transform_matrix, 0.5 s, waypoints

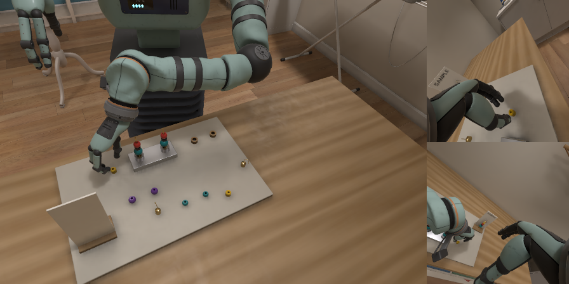R 435 -171 1135, 0 0 -100, 100 0 0, 81, tips 13 -10 103, 18 89 104, 3 90 105. L 518 -110 905, -1 0 -100, -82 57 0, 25, tips 13 -21 105, 20 -58 106, 6 -58 106. Camera 895 31 1401, -63 14 -76, 13 99 8
right matrix: 0.000 1.000 -0.002 0.435 1.000 0.000 0.001 -0.171 0.001 -0.002 -1.000 1.135; gripper: 0.081; thumb: 0.013 -0.010 0.103; index: 0.018 0.089 0.104; middle: 0.003 0.090 0.105
left matrix: -0.573 -0.820 -0.005 0.518 -0.820 0.573 -0.001 -0.110 0.004 0.004 -1.000 0.905; gripper: 0.025; thumb: 0.013 -0.021 0.105; index: 0.020 -0.058 0.106; middle: 0.006 -0.058 0.106

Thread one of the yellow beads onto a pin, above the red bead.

right matrix: 0.000 1.000 -0.003 0.435 1.000 0.000 0.000 -0.171 0.000 -0.003 -1.000 1.134
left matrix: -0.573 -0.819 -0.003 0.518 -0.819 0.573 -0.003 -0.111 0.005 0.001 -1.000 0.890; gripper: 0.018; thumb: 0.013 -0.027 0.104; index: 0.020 -0.055 0.105; middle: 0.006 -0.054 0.105
